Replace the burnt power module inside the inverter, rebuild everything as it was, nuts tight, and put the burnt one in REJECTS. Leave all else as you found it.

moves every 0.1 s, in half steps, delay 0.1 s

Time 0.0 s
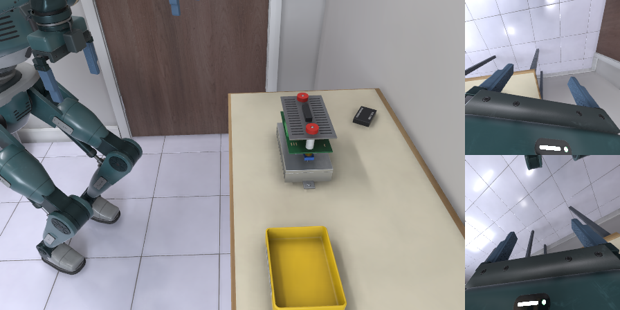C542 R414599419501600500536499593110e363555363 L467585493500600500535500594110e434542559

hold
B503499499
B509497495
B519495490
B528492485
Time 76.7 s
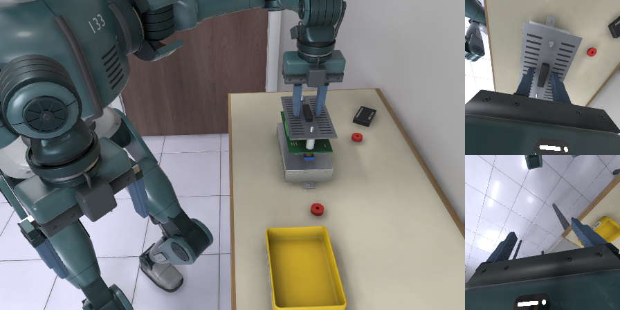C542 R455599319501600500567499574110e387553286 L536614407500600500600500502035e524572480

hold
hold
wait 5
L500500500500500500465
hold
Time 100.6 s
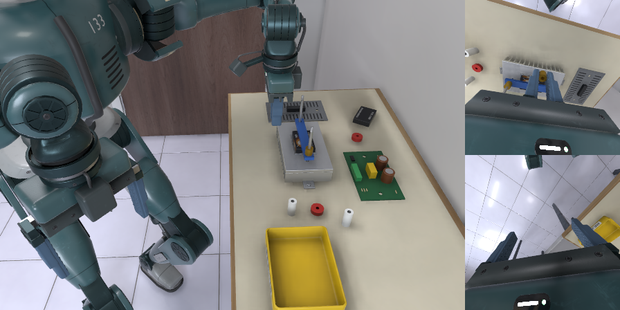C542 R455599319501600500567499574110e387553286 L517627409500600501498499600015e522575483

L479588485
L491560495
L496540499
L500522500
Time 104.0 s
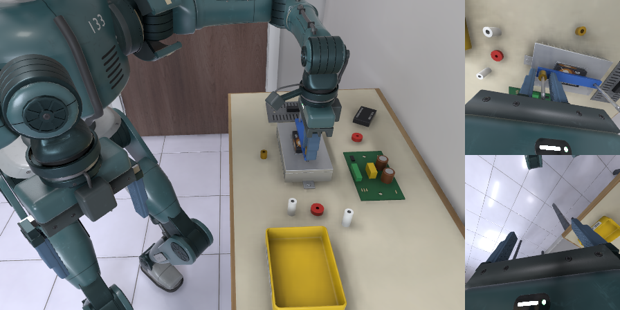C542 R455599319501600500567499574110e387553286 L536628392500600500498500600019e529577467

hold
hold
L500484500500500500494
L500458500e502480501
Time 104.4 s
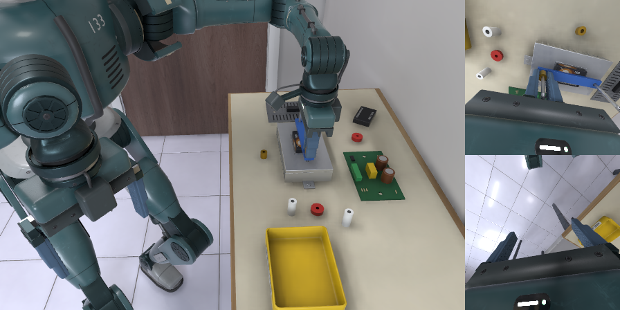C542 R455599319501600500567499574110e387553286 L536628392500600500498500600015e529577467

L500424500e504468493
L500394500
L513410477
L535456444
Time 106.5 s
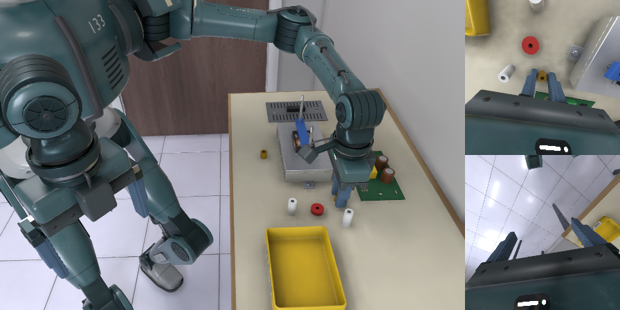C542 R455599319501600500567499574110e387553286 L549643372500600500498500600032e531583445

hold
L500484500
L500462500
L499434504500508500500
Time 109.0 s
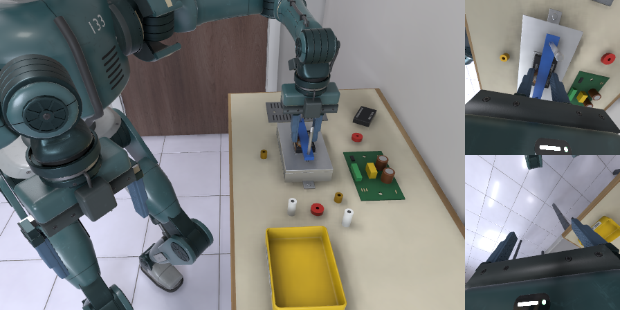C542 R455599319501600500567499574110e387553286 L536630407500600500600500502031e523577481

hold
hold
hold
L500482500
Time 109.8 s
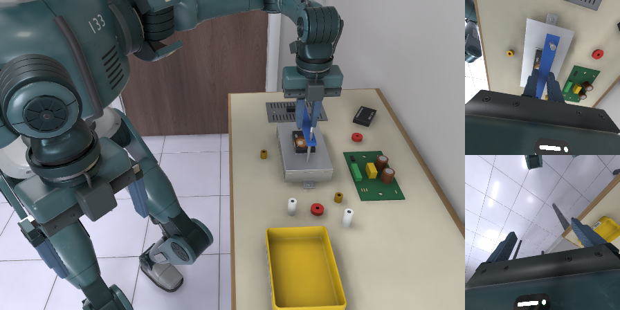C542 R455599319501600500567499574110e387553286 L536614407500600500600500502019e524572480

L458440447
L436490420
L428524411e526502411
L431552413e521508417
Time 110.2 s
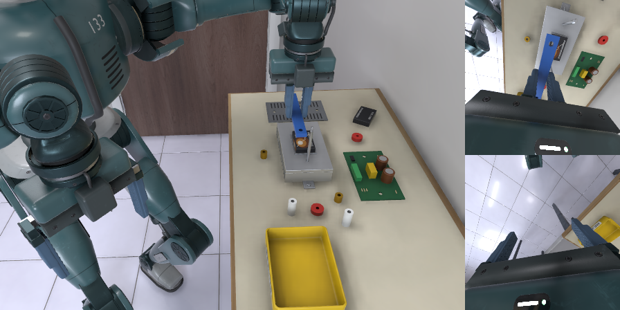C542 R455599319501600500567499574110e387553286 L524609392500600500600500502019e529571465

L438574421e515522422
L450596438
L463610454
L479604472
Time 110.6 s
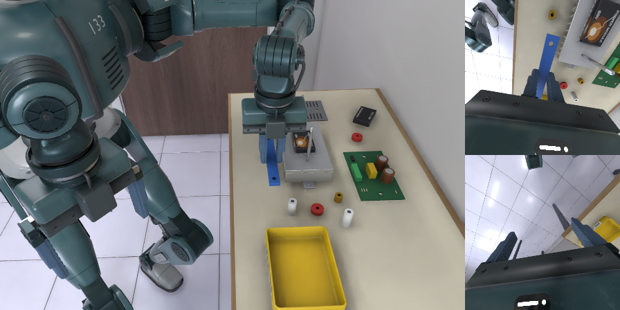C542 R455599319501600500567499574110e387553286 L513628378500600500600500502019e532578451

L490584487
L497560497
L500540500
L500522500
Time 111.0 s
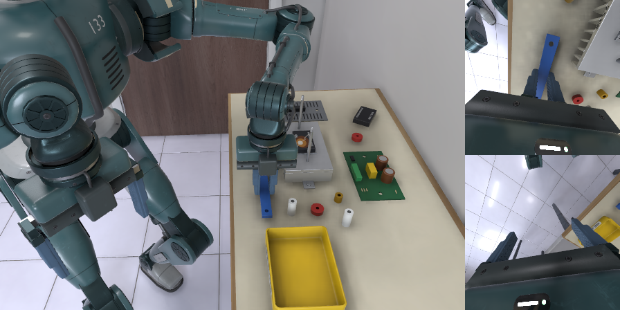C542 R455599319501600500567499574110e387553286 L512642377500600500600500502019e531584449

L500508500
hold
hold
L500502500500500500537
hold
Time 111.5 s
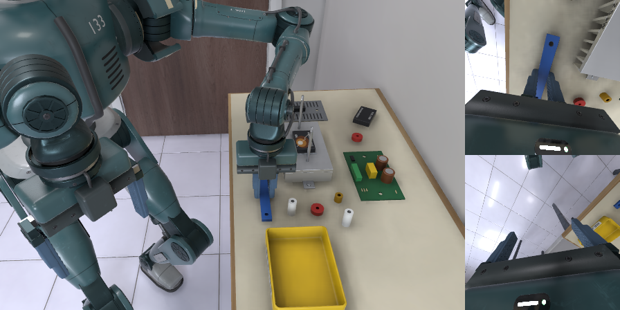C542 R455599319501600500567499574110e387553286 L512643377500600500600500502022e531585449

hold
hold
hold
hold
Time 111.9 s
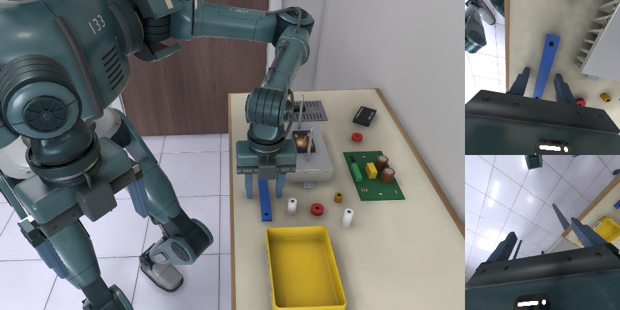C542 R455599319501600500567499574110e387553286 L512643377500600500600500502056e531585449

L502496501
L502482501
L500464500
L502442501
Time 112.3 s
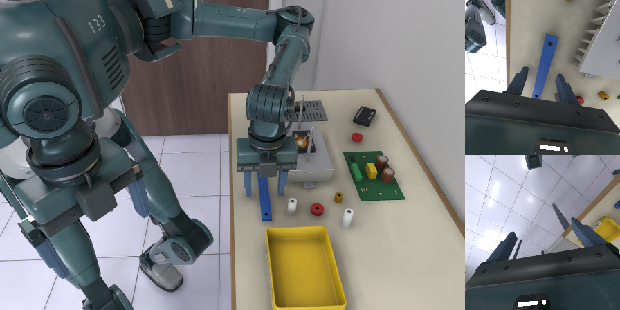C542 R455599319501600500567499574110e387553286 L512639377500600500600500502056e531584449

L506420508
L516398521e504448521
L529384537
L546390558
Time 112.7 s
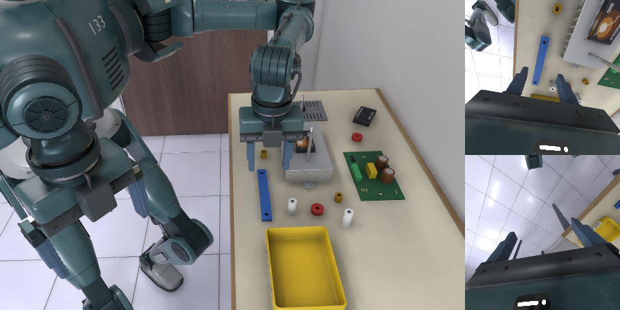C542 R455599319501600500567499574110e387553286 L515619381500600499600500502056e531574454

L559412576
L573456591
L576504593
L563562577
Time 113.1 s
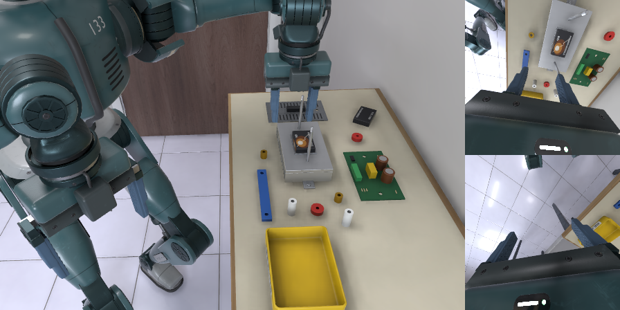C542 R455599319501600500567499574110e387553286 L530608399500600499600500502056e527571472

L544598554
L523598529e483516533
L508576512e492506516
L502554501e497508503
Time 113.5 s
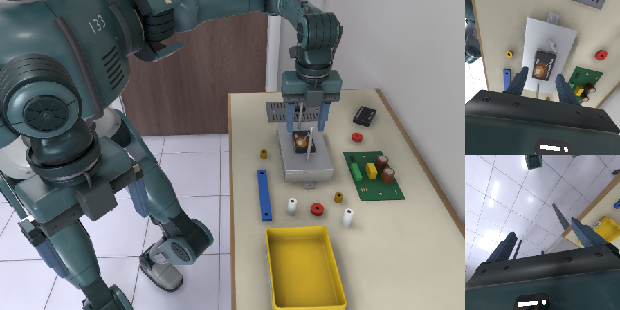C542 R455599319501600500567499574110e387553286 L536627407500600500600500502056e523575481

L500538500
L500522500
L500512500
hold
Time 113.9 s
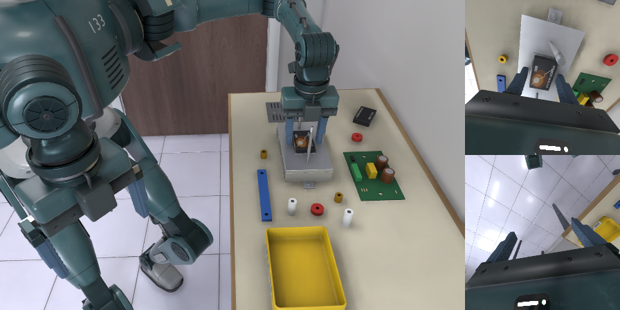C542 R455599319501600500567499574110e387553286 L536633407500600500600500502056e523576481

hold
L500500500500500500478
hold
hold
hold
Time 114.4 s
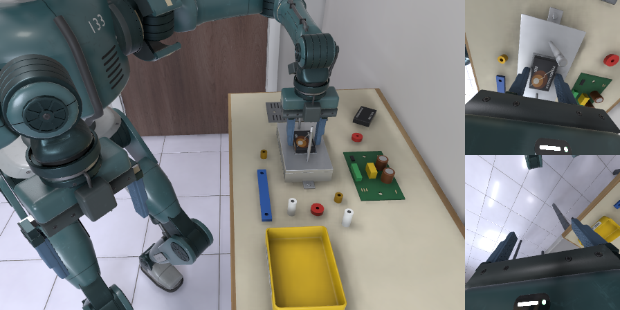C542 R455599319501600500567499574110e387553286 L536633407500600500600500502042e523576481

hold
L500488500
L500468500500500500491
L500442500
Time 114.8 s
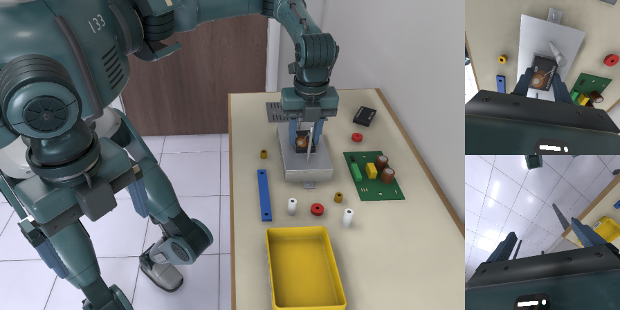C542 R455599319501600500567499574110e387553286 L536631407500600500600500502041e523576481

L500418500
L500406500
L500404500
L495418478
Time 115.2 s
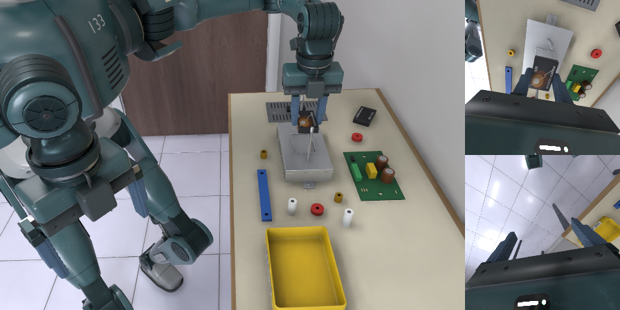C542 R455599319501600500567499574110e387553286 L536614407500600500600500502041e524572479

L490442443e526480436
L486472409e532482410
L484498389
L482514382
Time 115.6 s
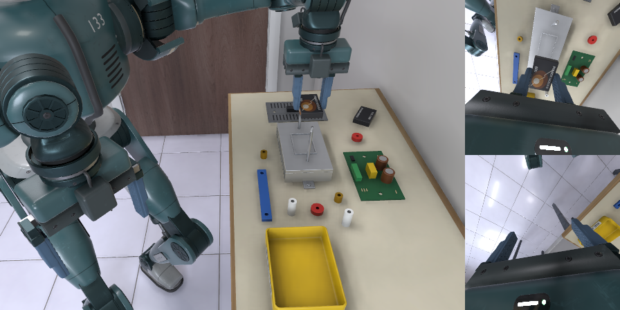C542 R455599319501600500567499574110e387553286 L534603396500600500600500502041e529569468

L481524381
L482530380
L484536381
L484540384
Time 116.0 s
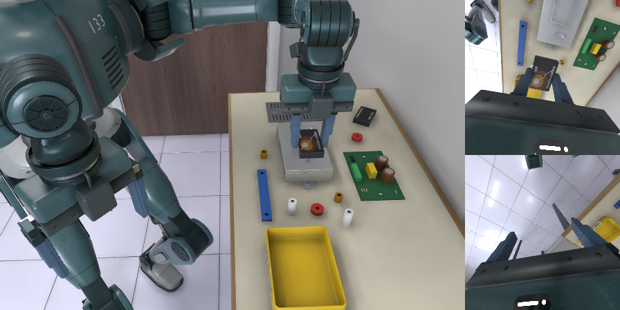C542 R455599319501600500567499574110e387553286 L530609367500600500600500502041e532571437

L483546385
L484552389e474510399
L485560392
L488560413
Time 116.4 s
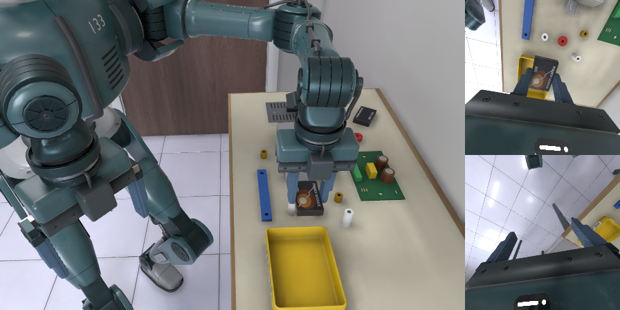C542 R455599319501600500567499574110e387553286 L526619343500600501600500502041e526573415

L493556442
L499540473
L500520490
L501504498
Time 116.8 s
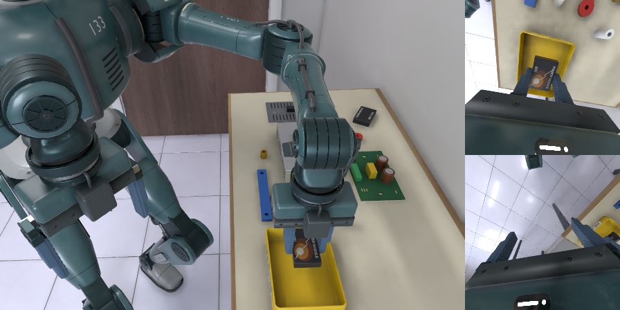C542 R455599319501600500567499574110e387553286 L524629333500600500600500502041e522577408

hold
hold
hold
L498532499
L498562499500498500500
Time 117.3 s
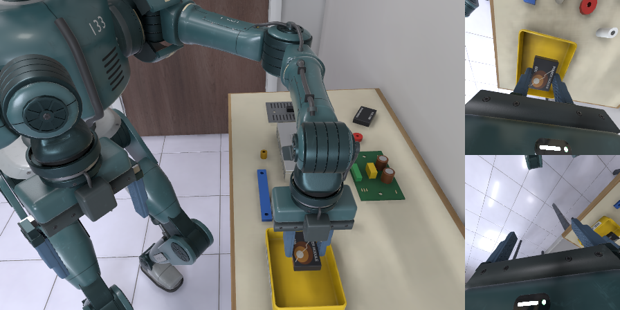C542 R455599319501600500567499574110e387553286 L525629332500600500600500502041e522579408

L498564499
L498542499
L498520499
hold
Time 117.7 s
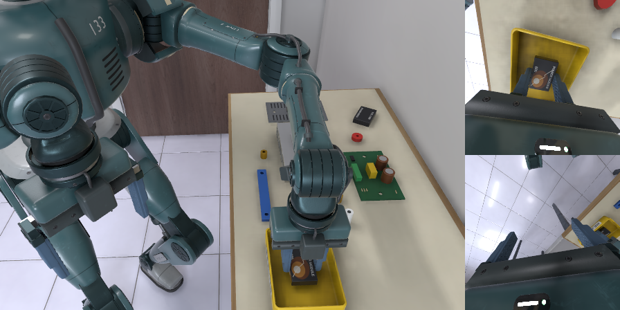C542 R455599319501600500567499574110e387553286 L524641332500600500600500502041e521584407

L500500500
hold
L500500500500500500515
hold
hold
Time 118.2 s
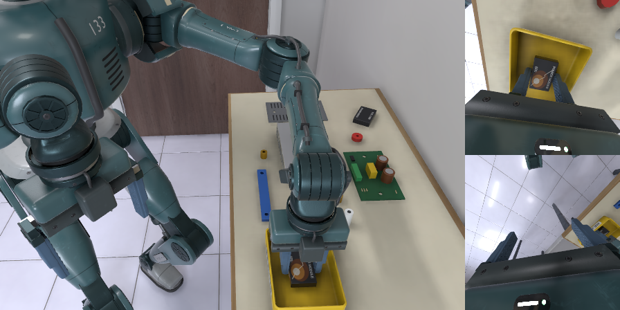C542 R455599319501600500567499574110e387553286 L524641332500600500600500502052e521584407

hold
hold
L500488500
L500474500
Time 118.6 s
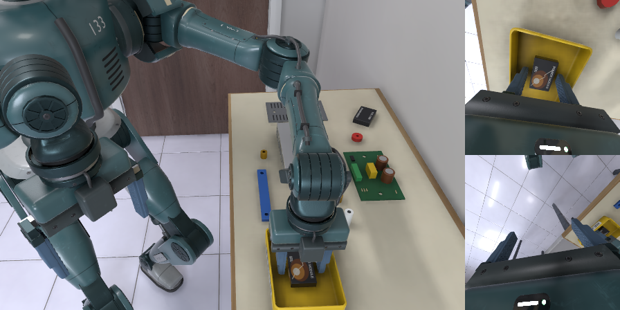C542 R455599319501600500567499574110e387553286 L524640332500600500600500502056e521583407

L500458500
L502450507500496500500
L521460538500476500500e521478538
L540476574500452500500e534488572
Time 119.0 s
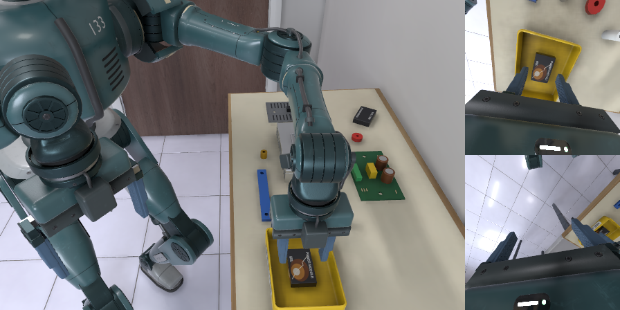C542 R455599319501600500567499574110e387553286 L526631335500600500600500509056e524579411

L553490600502434501500e538494596
L558498609502428501500
L560498610500426500500
L557500611500426500500
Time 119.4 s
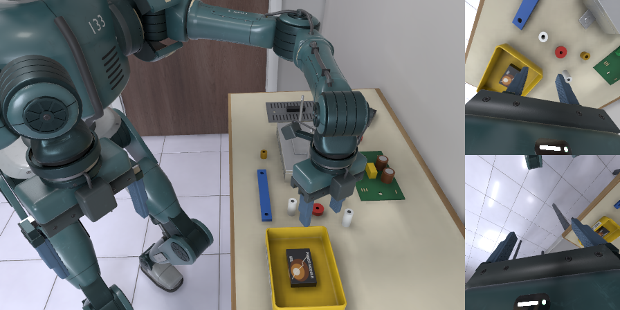C542 R455599319501600500567499574110e387553286 L538630357500600500582500557056e531579432

L558502612502424501500
L560504610502424501500
L558504609500426500500e495490594
L557504611500426500500
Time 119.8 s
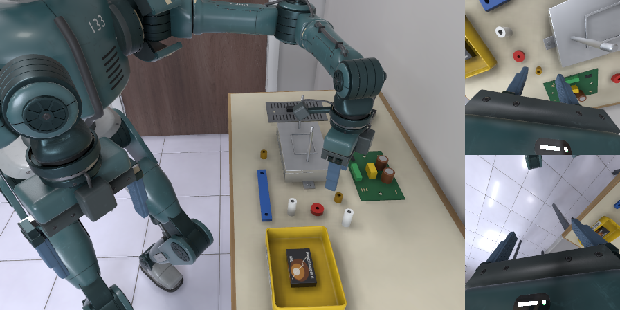C542 R455599319501600500567499574110e387553286 L550631381500600500540500592056e531579454

L558504609500426500500
L557506611500426503500
L560506610500426500500
L558506609500428500500
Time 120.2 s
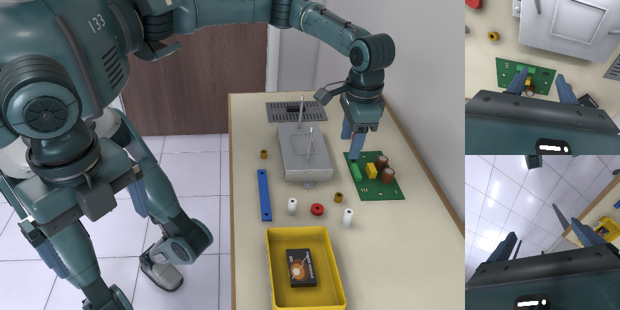C542 R455599319501600500567499574110e387553286 L562631405500600500485500599056e527578471

L560508610500428500500
L560510610502426501500
L560510610500426500500
L555514604500430500500
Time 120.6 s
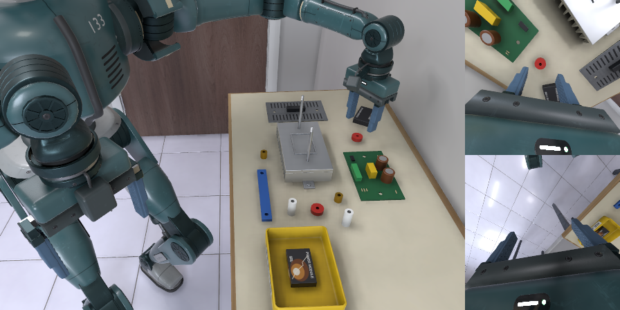C542 R455599319501600500567499574110e387553286 L575633429500600500436500577056e522577482

L543514587500442500500
L532516559500460500500
L519510531501480498500
hold
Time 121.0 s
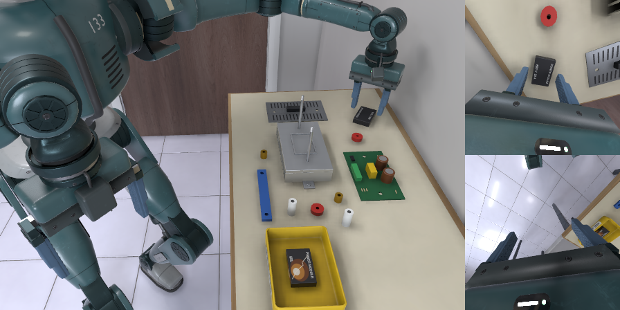C542 R455599319501600500567499574110e387553286 L582636443500600500415500553056e521577485

hold
L498500499500500500500
L500502500
L497516500
L497528500
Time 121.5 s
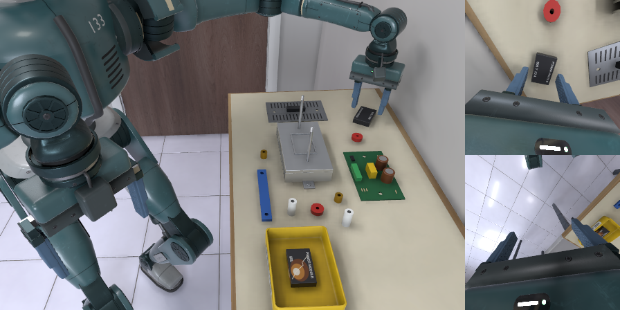C542 R455599319501600500567499574110e387553286 L582637443500600500415500553056e520577485

L498528499
L498520499
L500510500
hold
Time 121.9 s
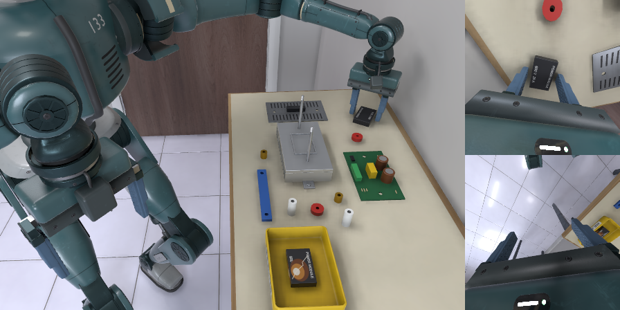C542 R455599319501600500567499574110e387553286 L582642443500600500415500553056e520578485

hold
hold
L500500500500500500478
hold
hold
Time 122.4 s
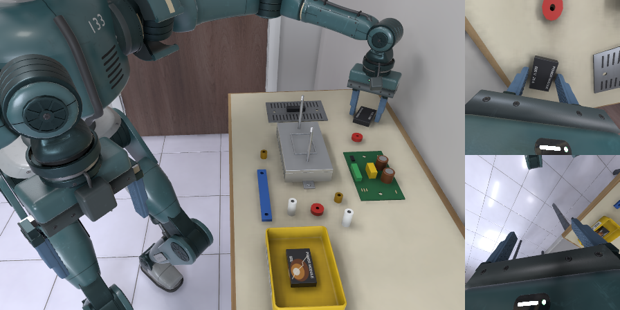C542 R455599319501600500567499574110e387553286 L582642443500600500415500553045e520578485

hold
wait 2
L500496500500500500491
L500488500
L494470495500510500500
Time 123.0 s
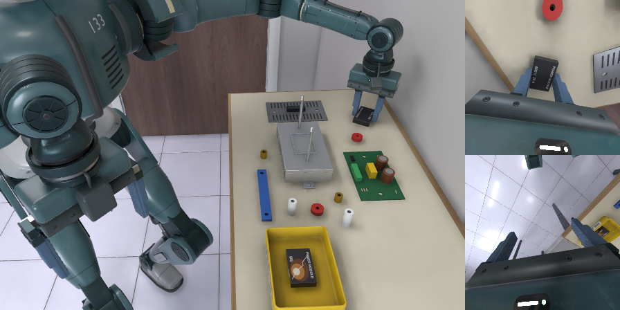C542 R455599319501600500567499574110e387553286 L582642443500600500415500553041e520578485

L483446486500528500500e498478509
L467430473500552500500e494478511
L449422461500578500500
L439426455502594501500
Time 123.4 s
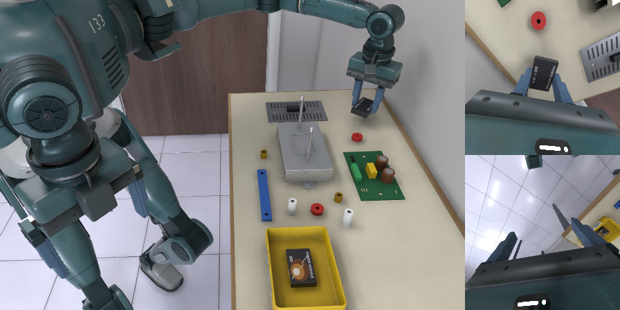C542 R455599319501600500567499574110e387553286 L577630439500600500433500574041e519574488

L438432452500600500500
L438440449500600500500
L437446451500600500500
L437452451502600501500
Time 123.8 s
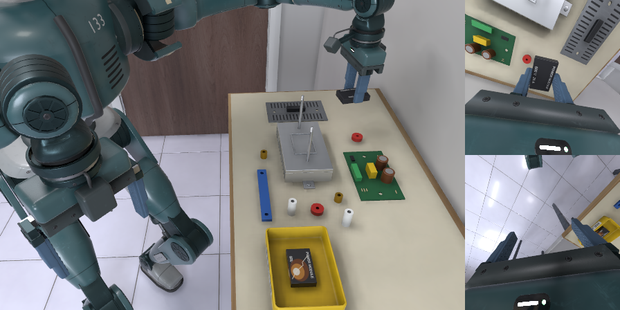C542 R455599319501600500567499574110e387553286 L563616428500600500500500600041e519573488

L438458452502600501500
L438464452500600500500e512492482
L438470452500600500500e514490480
L437482451500600500500e515494479
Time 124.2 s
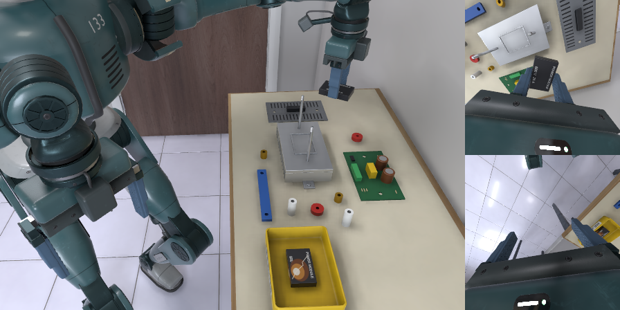C542 R455599319501600500567499574110e387552286 L550607418501600500567499574041e522571484

L438494452502598501500e515500476
L444518457502588501500e514506480
L458550466499570502500e506512487
L474568479499542502500e500518500
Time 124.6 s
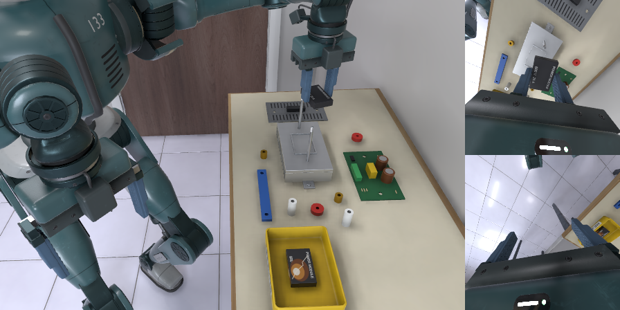C542 R455599319501600500567499574110e387553286 L538608408500600501599499515041e524572479

L489566491500518500500e499512502
L498562499
L502564501
L500556500
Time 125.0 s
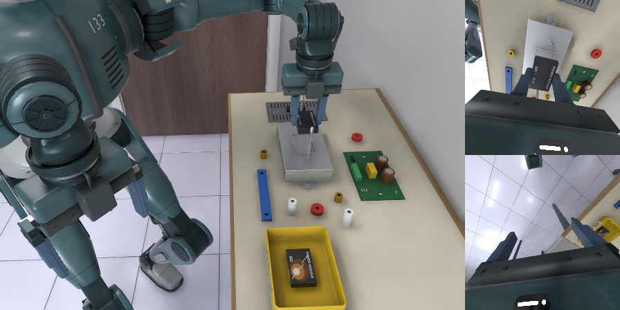C542 R455599319501600500567499574110e387553286 L536622407500600501600500502041e523575480

L500538500
L500518500
hold
L500500500
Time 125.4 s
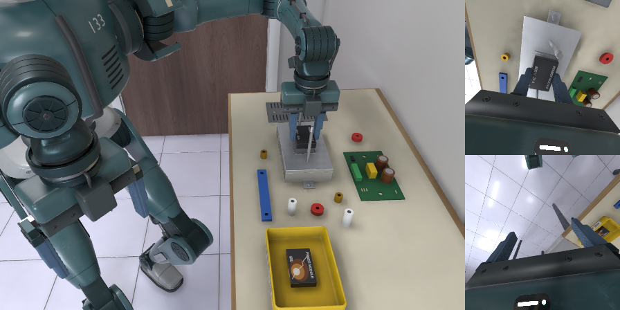C542 R455599319501600500567499574110e387553286 L536630407500600501600500502041e523577480

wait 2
L500506500
L500514500
L500518500
L500516500
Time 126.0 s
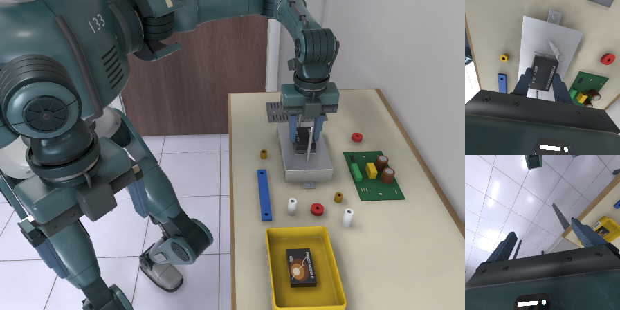C542 R455599319501600500567499574110e387553286 L536631407500600500600500502041e523577480

L500510500
hold
hold
L500502500499500502513
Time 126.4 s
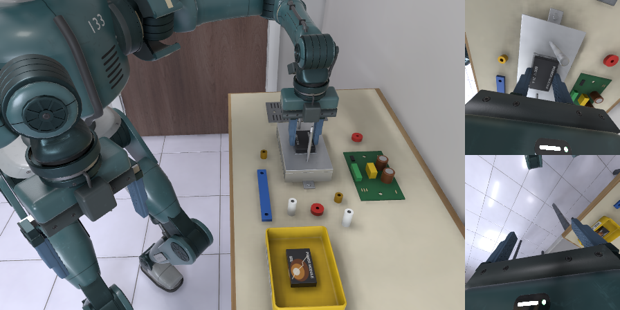C542 R455599319501600500567499574110e387553286 L536633407500600501600500502041e523577480

hold
hold
hold
L500490500
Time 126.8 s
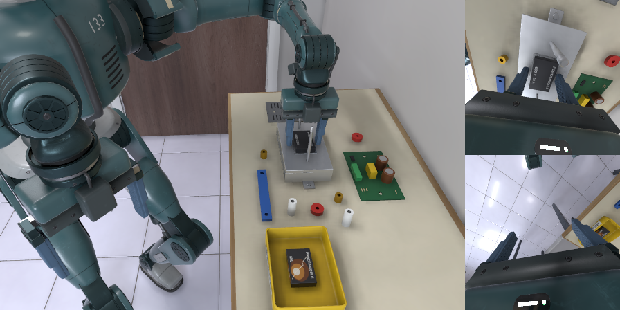C542 R455599319501600500567499574110e387553286 L535633407499600500600501502054e523578480

L500472500
L498450499
L495430496
L488412483
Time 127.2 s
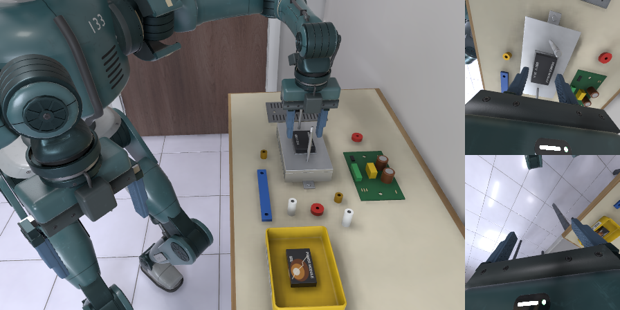C542 R455599319501600500567499574110e387553286 L535623406500600500600500502054e524576480

L472396464
L453410441
L433448417e532482410
L424502407e529492405
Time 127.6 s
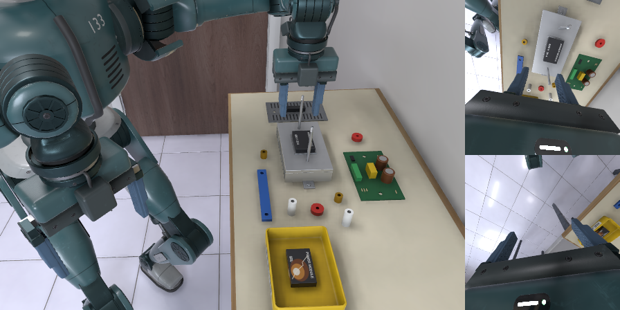C542 R455599319501600500567499574110e387553286 L526606394500600500600500502054e529572466

L428552411500502500500e518514409
L443592428
L458616447
L474616469
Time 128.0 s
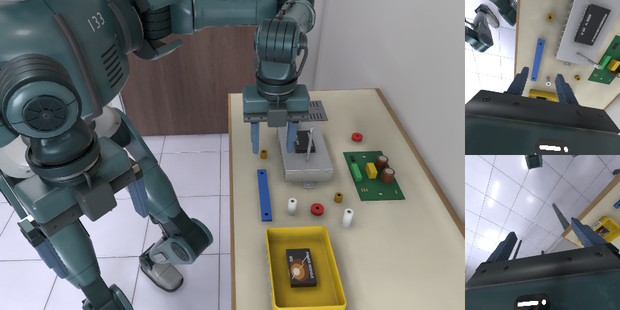C542 R455599319501600500567499574110e387552286 L513623379500600501600500501054e531578450

L487594484
L497562495
L500528500
hold
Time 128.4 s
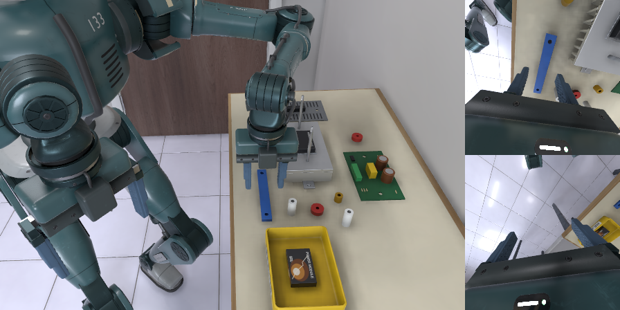C542 R455599319501600500567499574110e387552286 L511637377500600500600500501054e531584449

hold
hold
L500516500
L500532500
